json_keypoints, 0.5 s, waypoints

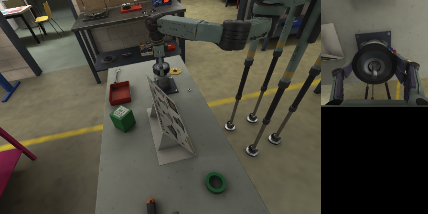R 737 -146 134, -1 0 -100, -28 -96 0, 93. Base. Camera 984 651 638, -18 -70 -69, -93 35 -11
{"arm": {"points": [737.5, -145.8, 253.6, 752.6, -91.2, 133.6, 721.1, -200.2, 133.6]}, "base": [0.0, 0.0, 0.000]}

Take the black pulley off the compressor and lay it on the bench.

{"arm": {"points": [736.7, -150.9, 326.2, 751.9, -101.3, 206.1, 721.4, -200.7, 206.2]}}
